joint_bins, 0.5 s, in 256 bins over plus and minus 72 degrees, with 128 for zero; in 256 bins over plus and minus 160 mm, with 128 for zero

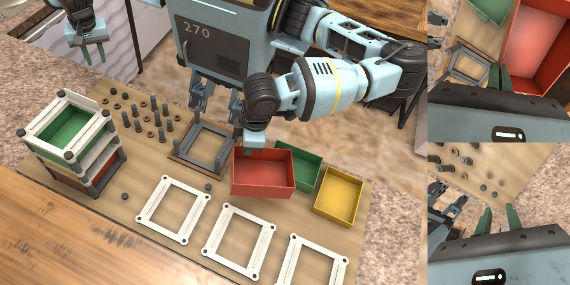R joints 109 66 -82 131 -79 99 -160, 333 -279 187, 0 0 -100, 72 -70 0, 31. L joints 129 54 -112 115 -77 84 -9, 412 264 173, 0 1 -100, 92 39 0, 3. Torso joints 496. Base. Camera 851 343 845, -52 -21 -83, -44 90 5

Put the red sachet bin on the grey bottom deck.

128 128 128 128 128 128 128 71 130 116 128 128 133 124 162 0 128 128 128 128
